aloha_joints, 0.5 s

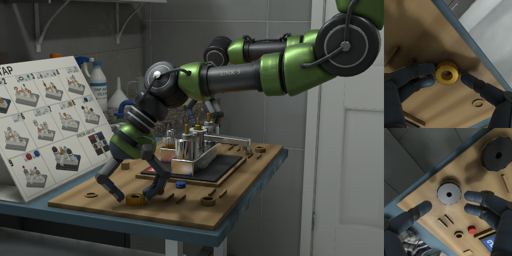R joints 3 7 79 -22 -51 -144, 565 -278 51, 0 0 -100, -86 51 0, 49, tips 0 -34 131, 12 33 132, -12 33 132. L joints 0 1 81 -32 -54 -126, 514 264 20, -1 0 -100, 75 66 0, 39, tips 0 29 130, 12 -28 130, -12 -28 131. Torso joints 821. Base. Camera 52 1174 379, 34 -92 -21, -94 -35 0
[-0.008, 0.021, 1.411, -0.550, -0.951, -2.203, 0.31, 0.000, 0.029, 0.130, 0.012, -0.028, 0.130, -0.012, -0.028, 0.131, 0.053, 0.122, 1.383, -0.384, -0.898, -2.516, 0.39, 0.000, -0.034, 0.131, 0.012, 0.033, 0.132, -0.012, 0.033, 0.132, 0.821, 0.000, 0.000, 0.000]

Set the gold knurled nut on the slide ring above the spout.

[-0.010, 0.023, 1.397, -0.557, -0.941, -2.192, 0.12, 0.000, 0.020, 0.127, 0.012, -0.022, 0.129, -0.012, -0.021, 0.129, 0.053, 0.123, 1.381, -0.384, -0.897, -2.516, 0.39, 0.000, -0.034, 0.131, 0.012, 0.032, 0.132, -0.012, 0.033, 0.132, 0.821, 0.000, 0.000, 0.000]
